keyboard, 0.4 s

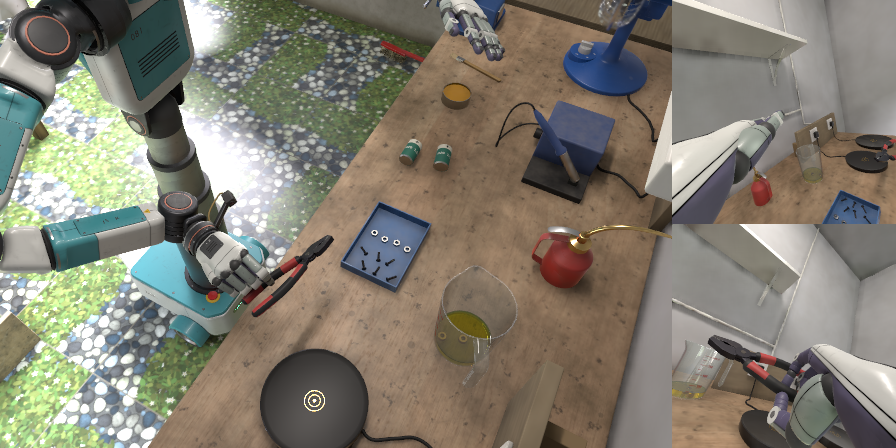R -104 789 425, 72 54 -42, 25 -78 -58, 0, tips 21 37 103, 21 61 106, 7 32 69, -8 29 64, -17 31 56. L 191 594 772, -25 76 -60, -47 44 76, 26, tips 55 -104 74, 26 -140 93, 4 -150 97, -18 -141 93, -39 -121 80. Camera 905, 1 82 58, 100 -1 0

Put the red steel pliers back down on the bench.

R> d2 f12 w3 q2 j3 thumb 0 0 1 index 0 1 0 L> d1 w2
